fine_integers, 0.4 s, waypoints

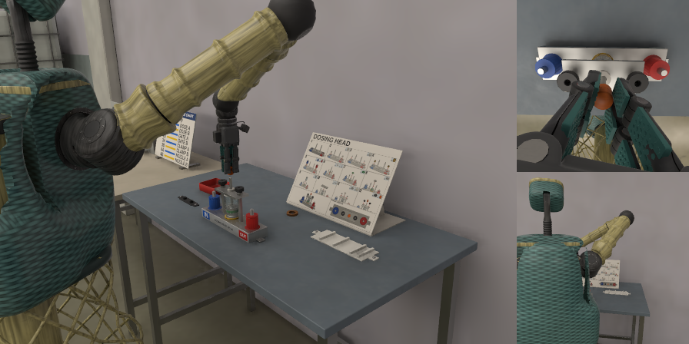R 577 -225 220, 0 0 -100, -64 -77 0, 18. Base. Camera -678 -1042 668, 83 47 -30, 48 -88 -4
57661,-22519,22049,29486,-10723,-19,1753,0,0,0

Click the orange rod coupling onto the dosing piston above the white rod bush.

57616,-22372,21059,29489,-10725,-23,950,2,-1,3
